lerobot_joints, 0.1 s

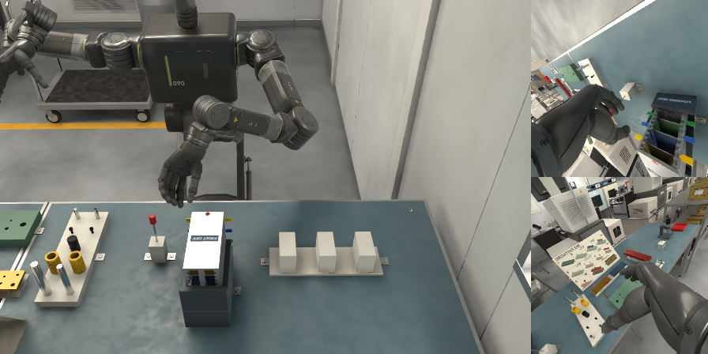R joints 88 102 -38 136 -104 83 -62, 378 -396 342, 69 36 -62, 44 -90 -2, 96, tips 15 -12 123, 21 106 124, 4 106 125, -13 107 122, -28 104 102. L joints 75 20 -51 93 58 -82 -94, 608 26 165, 87 -5 -48, 38 69 62, 32, tips 15 -23 124, 21 -70 125, 4 -70 125, -13 -71 122, -28 -72 109. Torso joints 228. Base. Camera 1498 210 966, -77 1 -64, 2 100 -1
{"right_j1.pos": 87.8, "right_j2.pos": 101.7, "right_j3.pos": -38.1, "right_j4.pos": 136.4, "right_j5.pos": -103.8, "right_j6.pos": 82.8, "right_j7.pos": -62.5, "right_grip.pos": 100, "right_thumb_x.pos": 14.9, "right_thumb_y.pos": -12.0, "right_thumb_z.pos": 123.1, "right_index_x.pos": 21.1, "right_index_y.pos": 105.6, "right_index_z.pos": 124.2, "right_middle_x.pos": 3.9, "right_middle_y.pos": 106.3, "right_middle_z.pos": 125.3, "right_ring_x.pos": -12.6, "right_ring_y.pos": 106.7, "right_ring_z.pos": 121.6, "right_little_x.pos": -28.2, "right_little_y.pos": 104.4, "right_little_z.pos": 102.2, "left_j1.pos": 75.1, "left_j2.pos": 19.6, "left_j3.pos": -51.0, "left_j4.pos": 93.2, "left_j5.pos": 58.0, "left_j6.pos": -81.5, "left_j7.pos": -93.7, "left_grip.pos": 33, "left_thumb_x.pos": 15.3, "left_thumb_y.pos": -23.2, "left_thumb_z.pos": 124.3, "left_index_x.pos": 21.5, "left_index_y.pos": -69.5, "left_index_z.pos": 125.4, "left_middle_x.pos": 3.9, "left_middle_y.pos": -69.9, "left_middle_z.pos": 125.2, "left_ring_x.pos": -12.9, "left_ring_y.pos": -70.6, "left_ring_z.pos": 121.8, "left_little_x.pos": -27.6, "left_little_y.pos": -72.4, "left_little_z.pos": 108.8, "t1.pos": 228.2, "forward.pos": 0.0, "left.pos": 0.0, "turn_left.pos": 0.0}

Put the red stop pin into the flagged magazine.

{"right_j1.pos": 87.8, "right_j2.pos": 101.6, "right_j3.pos": -38.1, "right_j4.pos": 136.4, "right_j5.pos": -103.8, "right_j6.pos": 82.8, "right_j7.pos": -62.5, "right_grip.pos": 100, "right_thumb_x.pos": 14.9, "right_thumb_y.pos": -12.0, "right_thumb_z.pos": 123.1, "right_index_x.pos": 21.1, "right_index_y.pos": 105.6, "right_index_z.pos": 124.3, "right_middle_x.pos": 3.9, "right_middle_y.pos": 106.3, "right_middle_z.pos": 125.3, "right_ring_x.pos": -12.6, "right_ring_y.pos": 106.7, "right_ring_z.pos": 121.6, "right_little_x.pos": -28.2, "right_little_y.pos": 104.3, "right_little_z.pos": 102.2, "left_j1.pos": 73.8, "left_j2.pos": 18.1, "left_j3.pos": -47.5, "left_j4.pos": 90.7, "left_j5.pos": 61.4, "left_j6.pos": -79.4, "left_j7.pos": -91.1, "left_grip.pos": 33, "left_thumb_x.pos": 15.4, "left_thumb_y.pos": -23.3, "left_thumb_z.pos": 124.2, "left_index_x.pos": 21.5, "left_index_y.pos": -69.6, "left_index_z.pos": 125.4, "left_middle_x.pos": 3.9, "left_middle_y.pos": -70.0, "left_middle_z.pos": 125.2, "left_ring_x.pos": -12.9, "left_ring_y.pos": -70.6, "left_ring_z.pos": 121.7, "left_little_x.pos": -27.6, "left_little_y.pos": -72.6, "left_little_z.pos": 108.8, "t1.pos": 228.2, "forward.pos": 0.1, "left.pos": 0.1, "turn_left.pos": 0.0}
